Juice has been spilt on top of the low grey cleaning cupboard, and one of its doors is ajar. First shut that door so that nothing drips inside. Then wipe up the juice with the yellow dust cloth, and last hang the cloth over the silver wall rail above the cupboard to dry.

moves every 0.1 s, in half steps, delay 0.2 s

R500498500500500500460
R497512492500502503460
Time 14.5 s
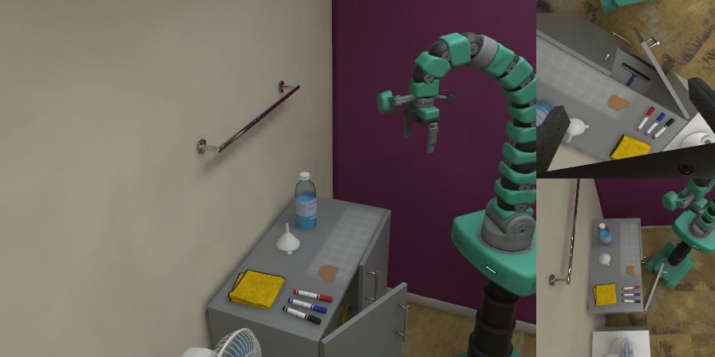C530 R605678599499600500531500405110e664620605

R489536482499504507460
R481560470498506511460
R473578461498508514460
R470588452498508517460
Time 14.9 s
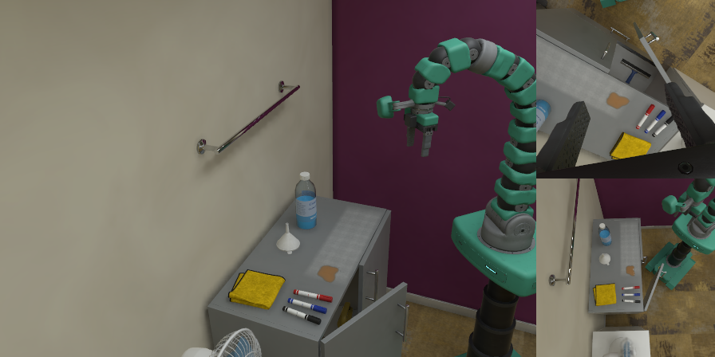C530 R603684597496600500530501404068e664621604

R470592452500508518469
R472590454498508520500
R470592452498510520500
R469590454497510519500
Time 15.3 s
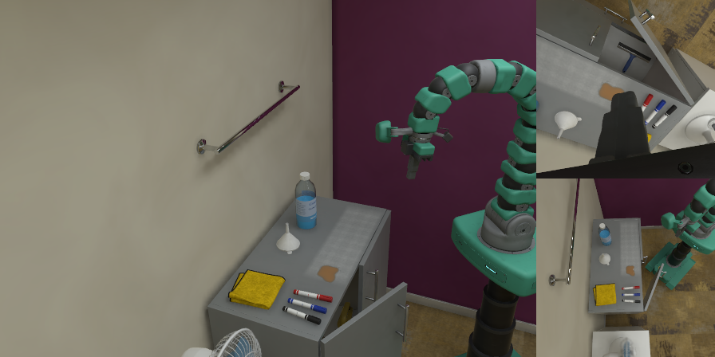C530 R596703587485599500524504403000e665626597

R469590454496510520500
R470592452496508520500
R472590454498508520500
R470590455498510520500
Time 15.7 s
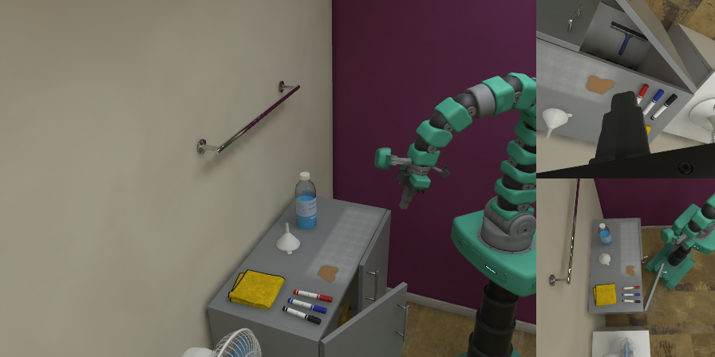C530 R589723577472596500516504401000e662634587

R473594455498510520500
R473594455497510521500
R476592458497510521500
R479592457497510521500
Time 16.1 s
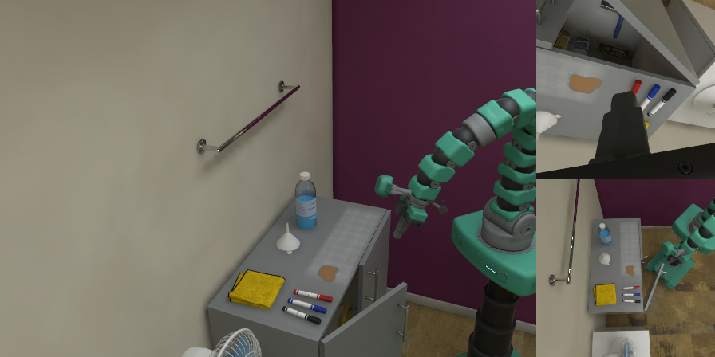C530 R583744567460592502508505401000e657645575

R479594457499510523500
R480596459497510524500
R482594460497510524500
R483592461497512524500
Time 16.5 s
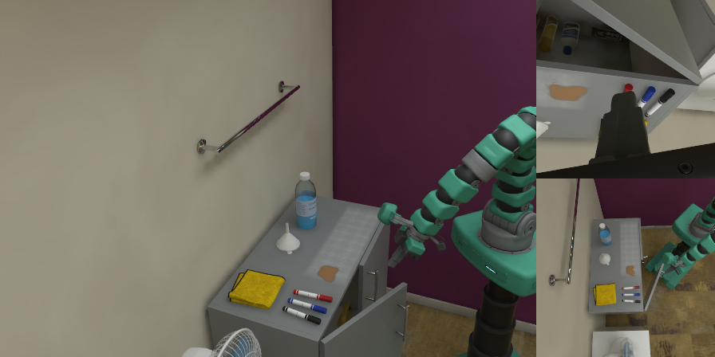C530 R577764558447585504500505400000e651660558

R486590461499510523500
R486590464499510523500
R484590470497510521500
R483590477498508517500
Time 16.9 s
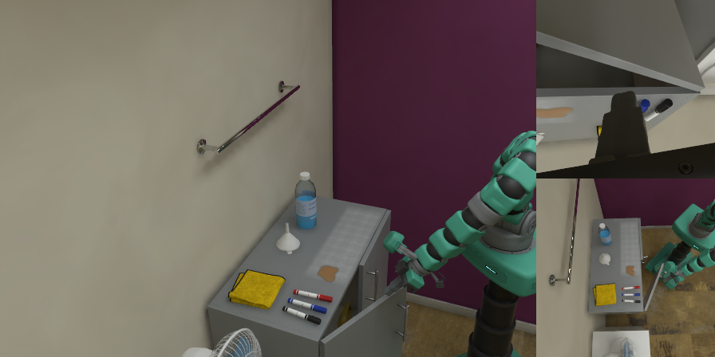C530 R574785549435575508491503400000e650683538

R485584492499504513500
R488572505
R488558514
R491538511499500502500
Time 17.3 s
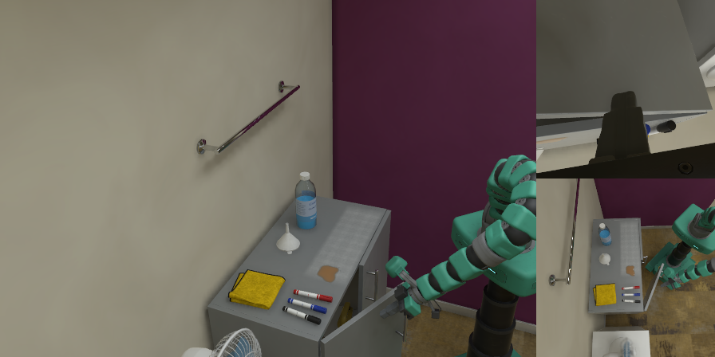C530 R570804546427567511485501401000e652709523

R499518504
R502502501
hold
hold
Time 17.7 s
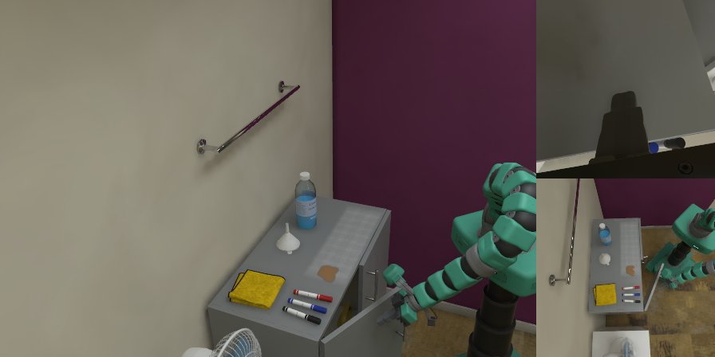C530 R568811548426567511485500401000e647718522

hold
hold
R502496501
hold
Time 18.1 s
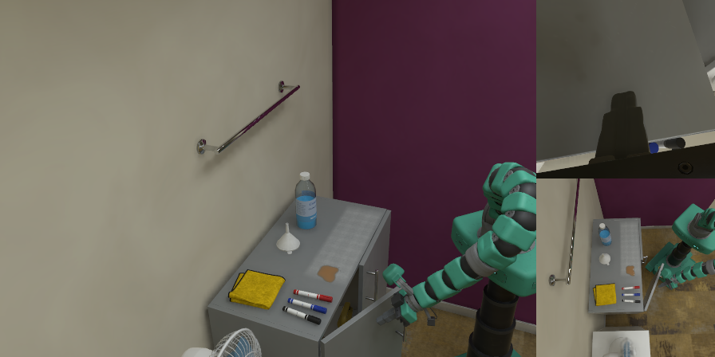C530 R568811548426567511485500401000e646718522

hold
hold
R489498512500498500500
R478498526500496500500
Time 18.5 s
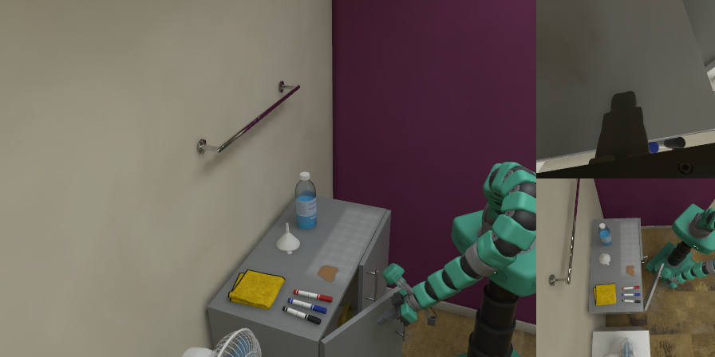C530 R568811548426567511485500401000e646717522

R472498534500490500500
R475496531500484503500
R474498533500482503500
R475500529500480503500
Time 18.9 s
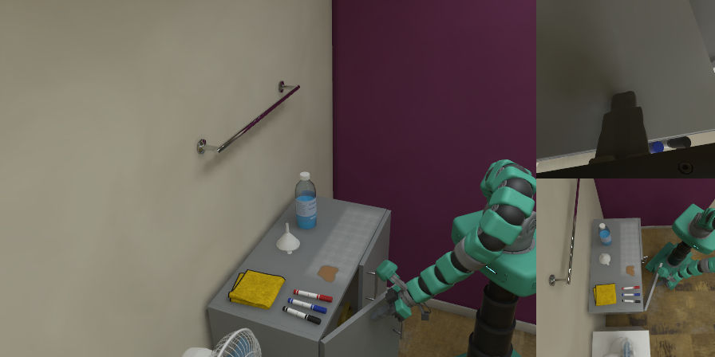C530 R564811553426567507490500400000e638715527

R476498524497480503500
R477498523497482503500
R477498523500484503500
R477498520500484503500
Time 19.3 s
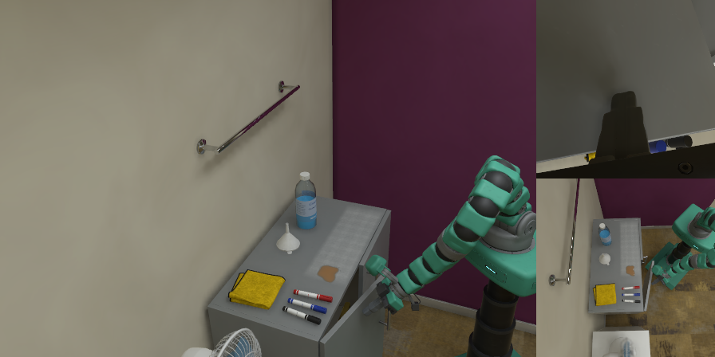C530 R558811559425566496505500400000e626714537

R479498521499484502500
R479496521497484503500
R480496517499486504500
R482498514500490503500
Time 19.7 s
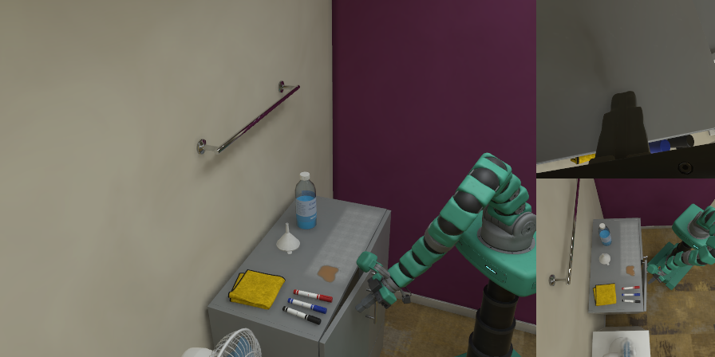C530 R553811563425565487517500401000e618715546

R491498508
hold
hold
hold
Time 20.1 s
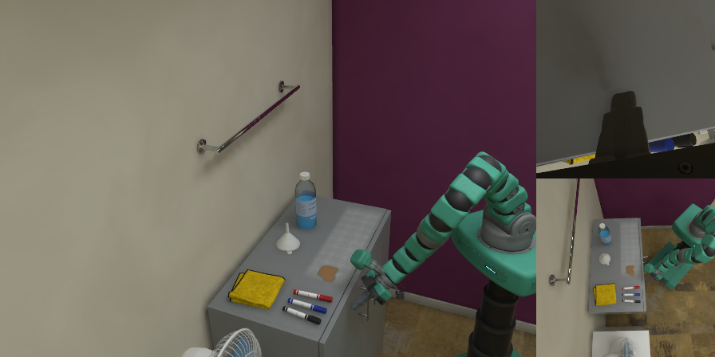C530 R550811566425564483523500403000e613716552

R507472495500500500534
R511442491
R508418491500506500500
R502404494500510500500
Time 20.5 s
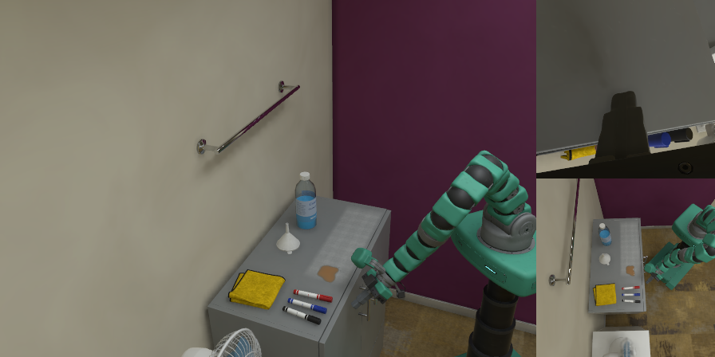C530 R551807565425563482523500403000e615714552

R494394498500514500500
R483396504500518500500
R460410510501520498500
R436422515500522497500
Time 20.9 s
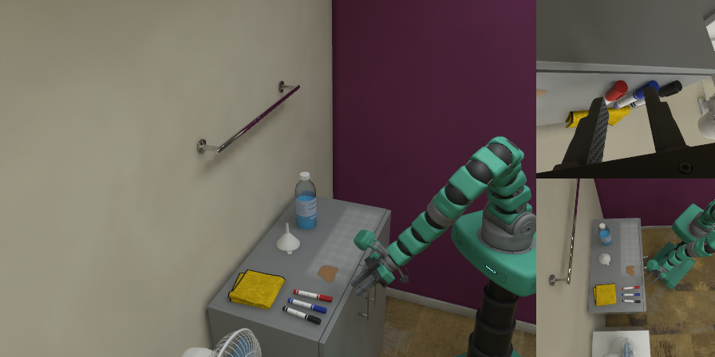C530 R551787564423563488515500401034e623694553

R415454518498522499500
R404480522500522500500
R397496524501520498500
R398498522501520498500
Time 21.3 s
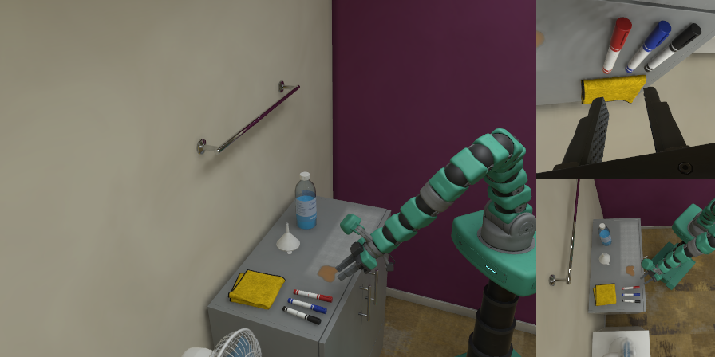C530 R536774567424564500500499400034e622682557

R408496520500518500500
R422500516499514502500
R427502516499512502500e459546522
R431506514499510502500
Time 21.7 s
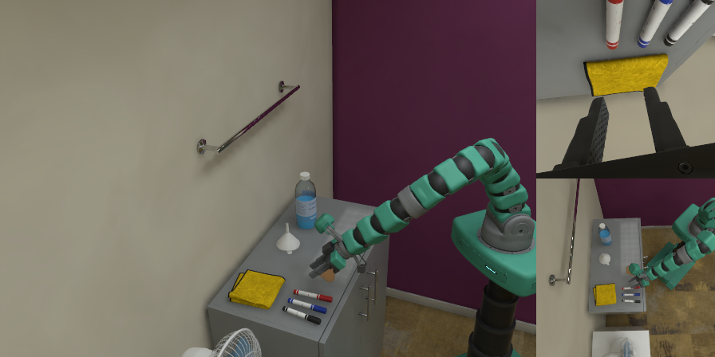C530 R514774572426566511486500401034e609689558

R436510515499508502500e456542550
R439516515497508500500e446538559
R434522514497506500500e435538562
R433528516497506500500e430540558
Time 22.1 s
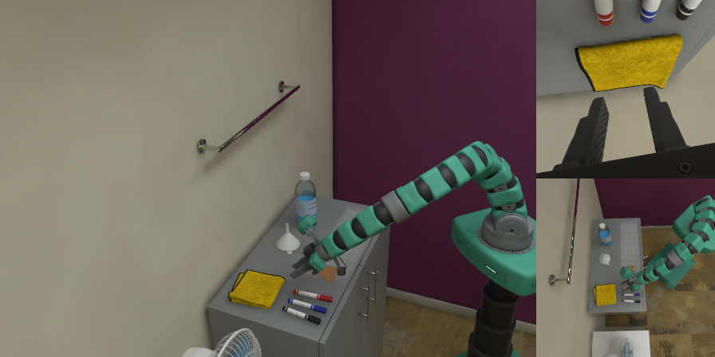C530 R500776575427567518478501403034e601699565

R436538515e427548553
R437546517499502502500e435556544
R449544516e448556535
R462542510
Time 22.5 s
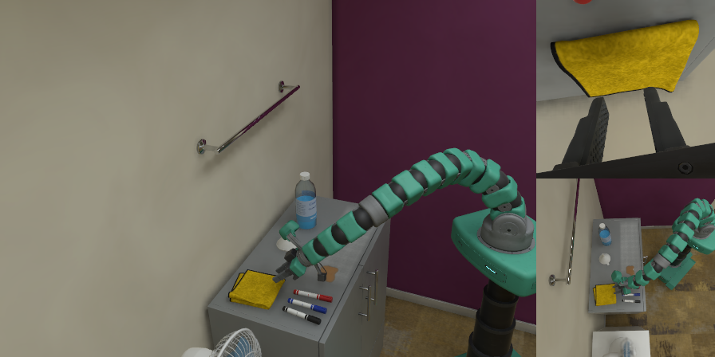C530 R486783578429567520473501404034e586708578

R478520507
hold
R502498501499500502500
hold
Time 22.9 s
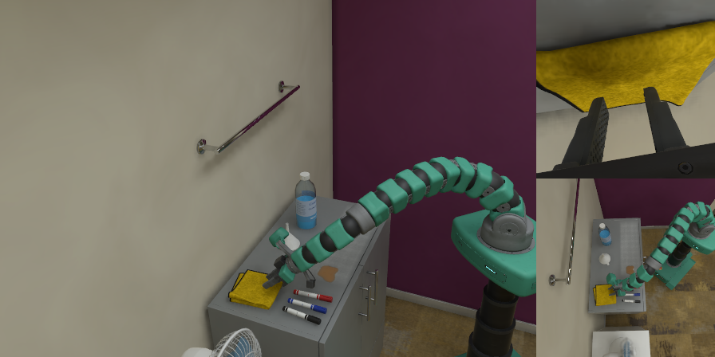C530 R478790580429567520473500404034e577718584

hold
hold
R503498500
R503504500
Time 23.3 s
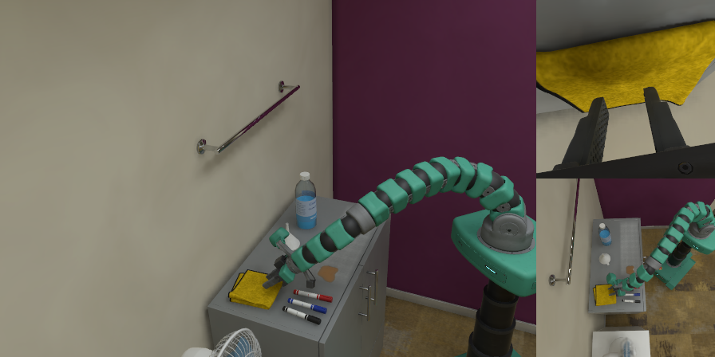C530 R478790580428567520473500404034e577718584

R501508498
R500510500
R502508501
R502508501
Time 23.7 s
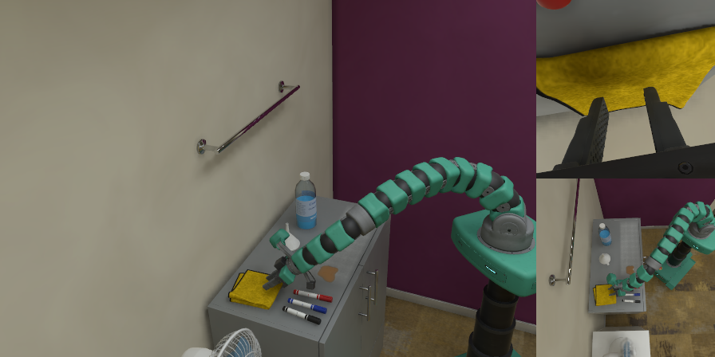C530 R478791580428567520473500404034e577719584

R503508500
R503510500
R502508501
R502510501
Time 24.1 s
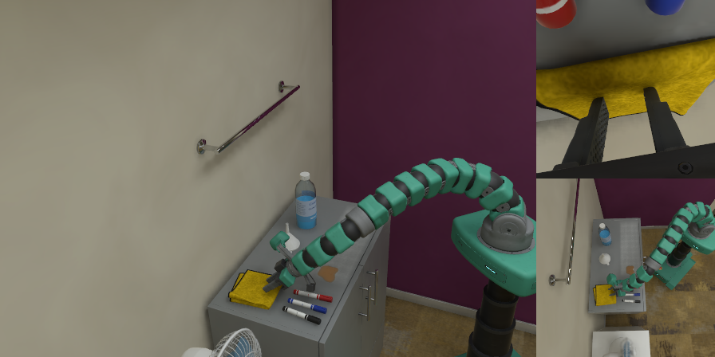C530 R479794580428567520473500404034e576721585

R502508501
R500508500
R500496500
hold
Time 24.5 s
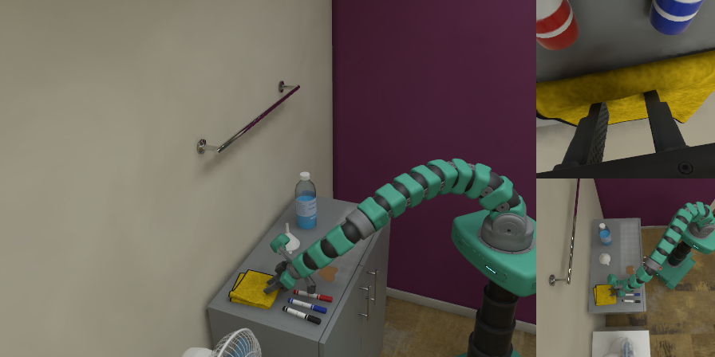C530 R479796580428567520473500404034e576723585

hold
hold
hold
hold
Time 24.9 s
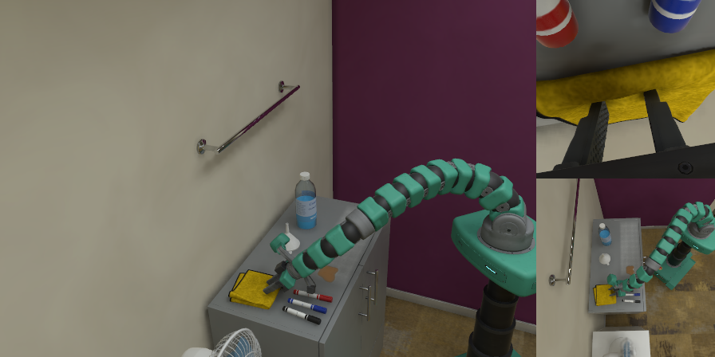C530 R479796580428567520473500404034e576723585

R502498501500500500490
R502498501500500500490
R500498500500500500490
R500500500500500500490
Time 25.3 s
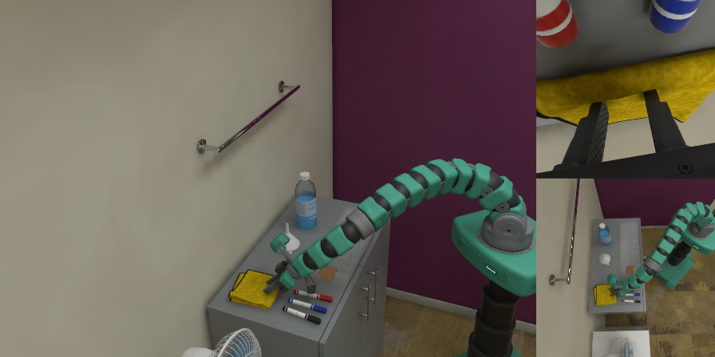C530 R479796580428567520473500404033e576723585

R502498501500500500490
R502498501500500500490
R499498502500500500492
R499500502498500499492
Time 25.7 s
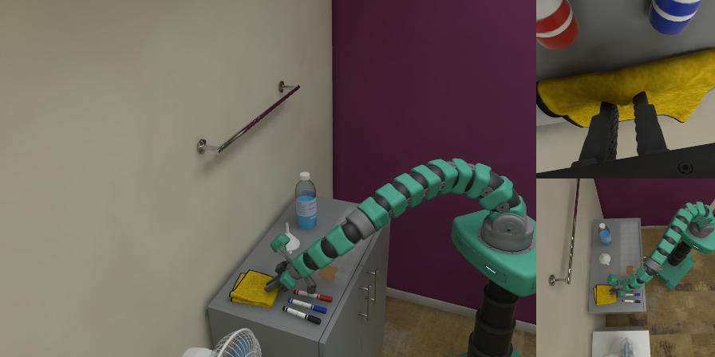C530 R479796580428566520473500404016e576723585

R502500501498500499495
R502500501500500500495
R502498501500500500495
R500500500500500500495
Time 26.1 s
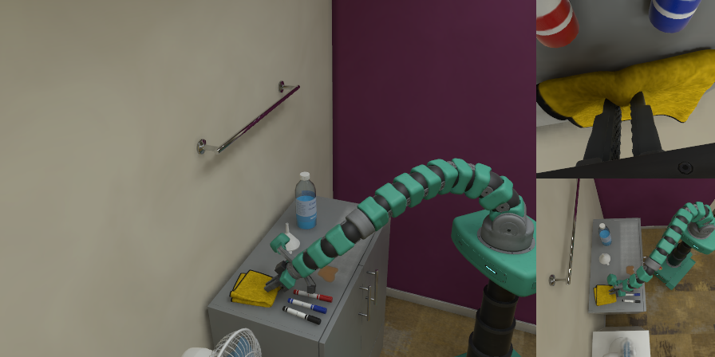C530 R479796580428567520473500404011e576723585

R500500500500500500495
hold
hold
hold
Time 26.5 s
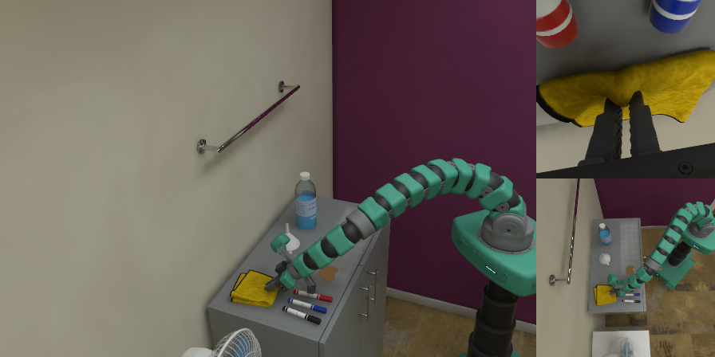C530 R479795580428566520473500404009e576723585

R500472503
R502442507
R503414508
R503398508
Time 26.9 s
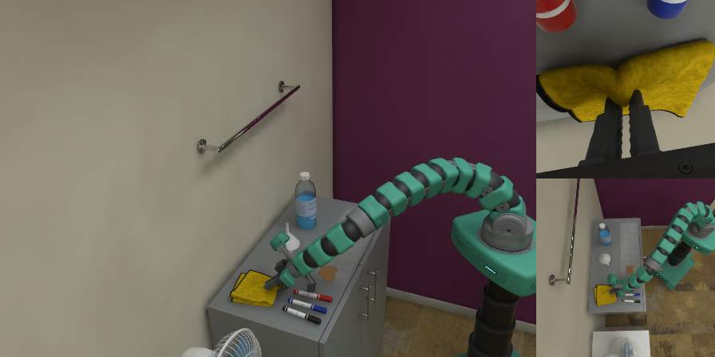C530 R478792580428566520473499404008e577721585

R506390511
R513390519500502497500
R527400529501504496500
R540406543501504496500
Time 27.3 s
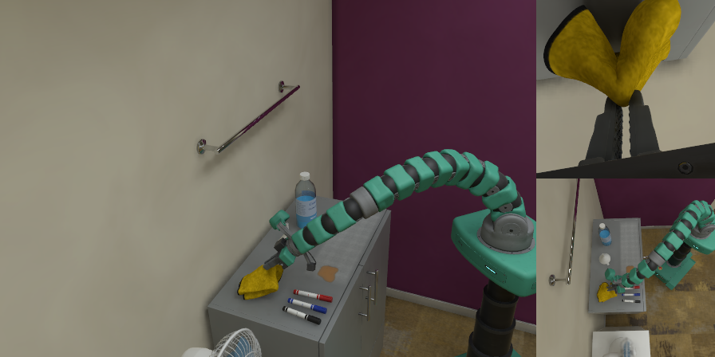C530 R480772583428567519473499404008e580704582

R555422556500506494500
R564436564500506494500
R572448566500506494500
R581460563501508493500
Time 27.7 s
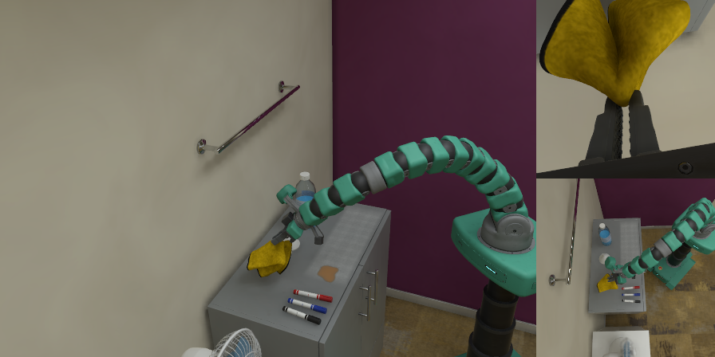C530 R489754594430568521471499404008e588684582

R590468552
R592476541501504496500
R586488530
R566494516
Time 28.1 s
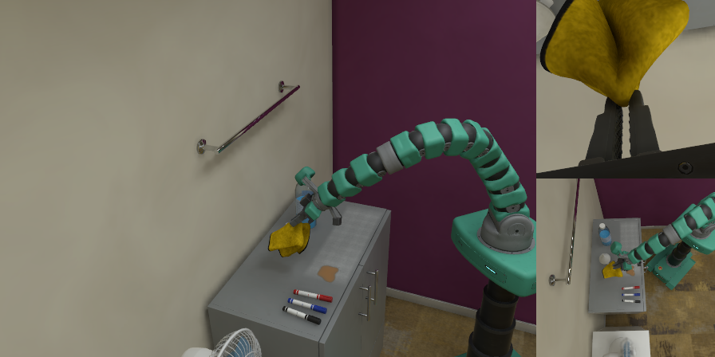C530 R507746606432570523468499405008e600670585

R540500506
hold
hold
hold
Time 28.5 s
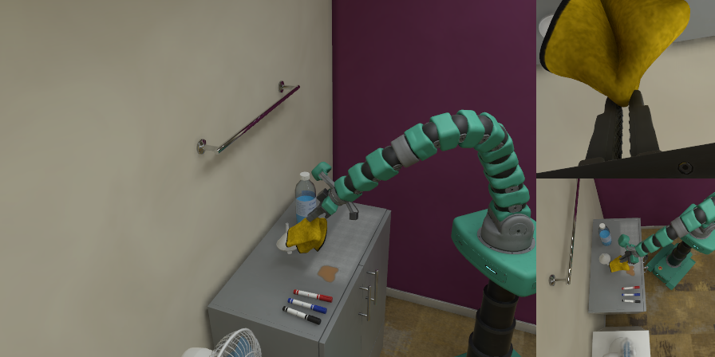C530 R519746609433571524467500406008e610664585

hold
hold
hold
hold
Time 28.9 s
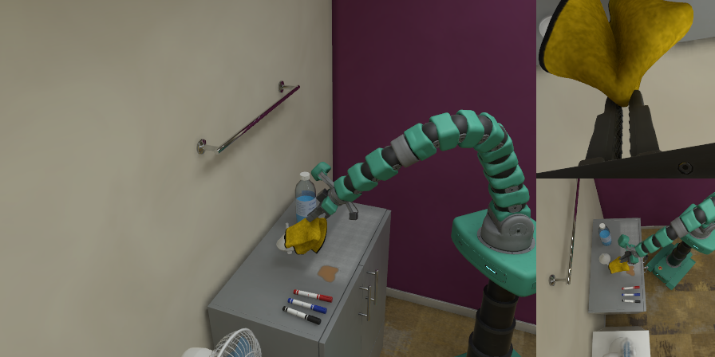C530 R518746609434571524467500406008e610664585

hold
hold
hold
hold
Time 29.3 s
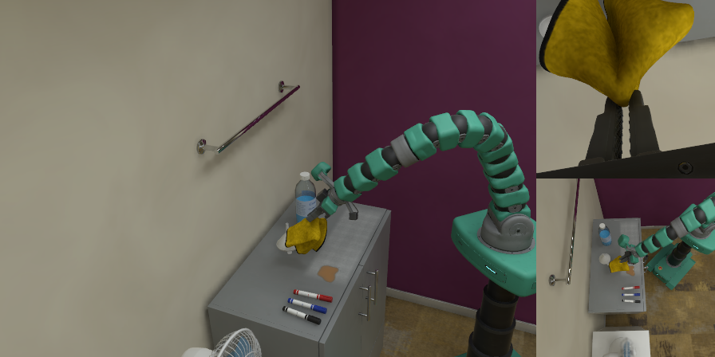C530 R518746609434571524467500406008e610664585

hold
hold
hold
hold
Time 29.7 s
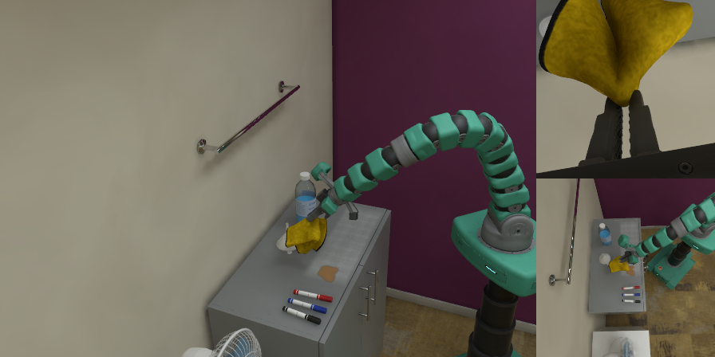C530 R518746609434571524467500406008e610664585

hold
hold
hold
hold
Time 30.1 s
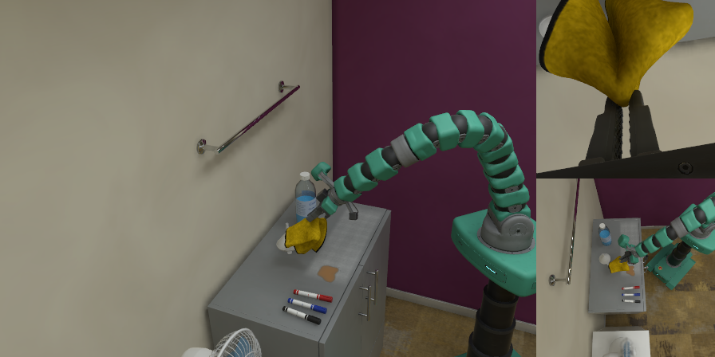C530 R518746609434571524467500406008e610664585

hold
hold
hold
hold
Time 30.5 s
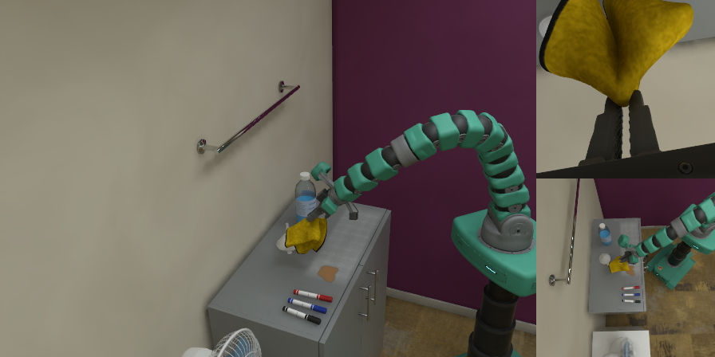C530 R518746609434571524467500406008e610664585

hold
hold
hold
R499522502
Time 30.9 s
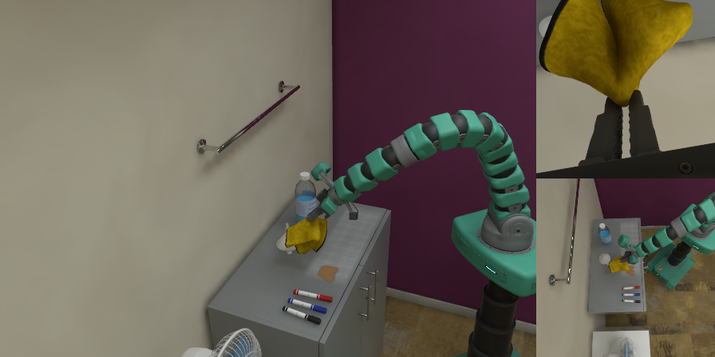C530 R518746609434571524467500406008e610664585

R497548503
R495572503
R497584503
R507592501
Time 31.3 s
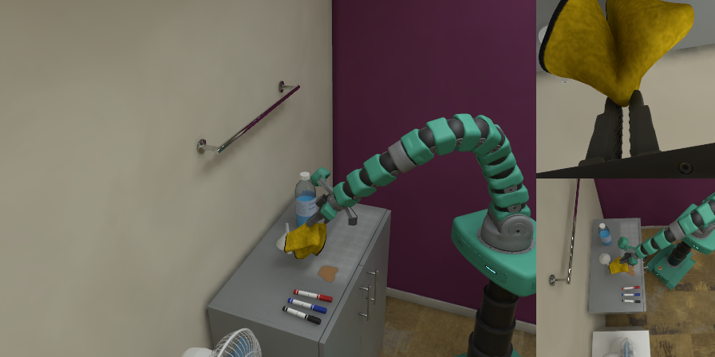C530 R517753609434571524466500406008e608667584

R518586495
R529572488
R534562482
R541554480
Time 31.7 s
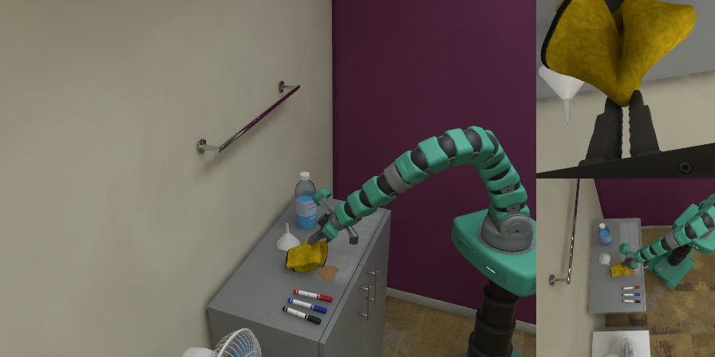C530 R519772608434571524466500406008e603681579

R544550480
R544546480
R543544482
R539538483
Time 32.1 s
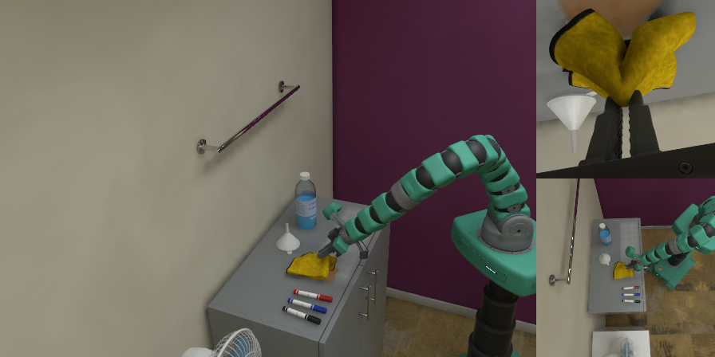C530 R528784604433571523467500406008e606691571

R530530484
R518516492
R507504498
hold
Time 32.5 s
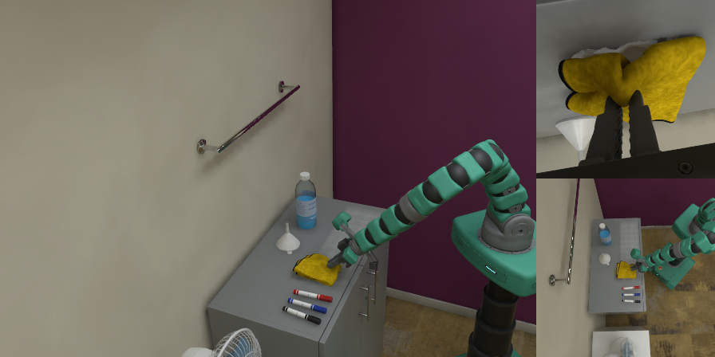C530 R535792600433571523467500406008e609698563

hold
hold
R512498516
R534500540
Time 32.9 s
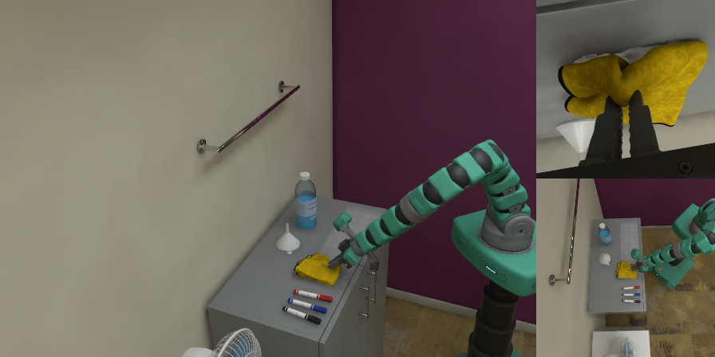C530 R535792600434571523467500406008e609699563

R532500555502502501500
R502502549
R472504534
R456504517500500500500
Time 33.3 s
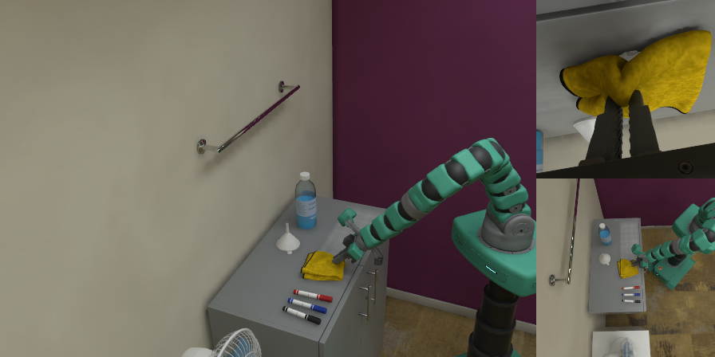C530 R540792608433570524466500406008e610698566

R451500492
R454500473
R466500457
R479500445
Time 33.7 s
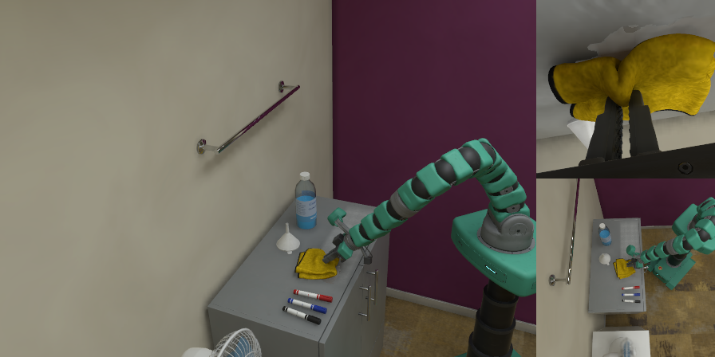C530 R531794610434571524466501406008e604699572

R499502446
R517500451
R532500464
R544500483
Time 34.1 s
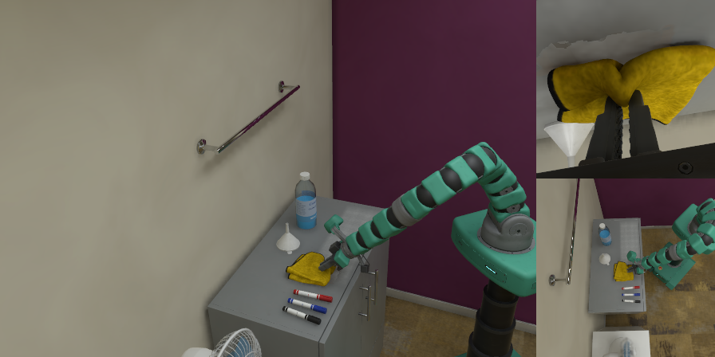C530 R528794599433570524466500406008e605702565

R549502508
R549502529
R538502544
R525502556
